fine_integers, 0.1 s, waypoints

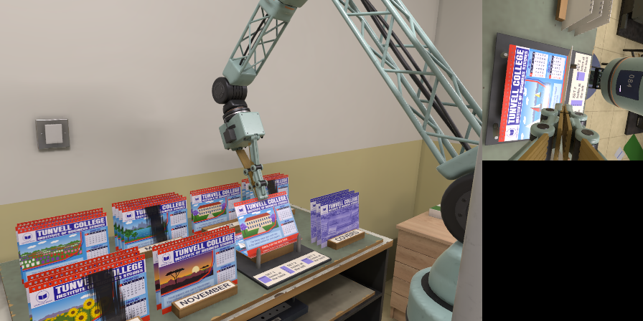R 597 50 197, -47 0 -88, -88 0 47, 0. Camera -147 731 498, 76 -62 -20, -63 -78 2
59720,5009,19741,19540,-19447,-4832,0

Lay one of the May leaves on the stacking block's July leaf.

59730,5027,19805,19568,-19481,-4825,2202
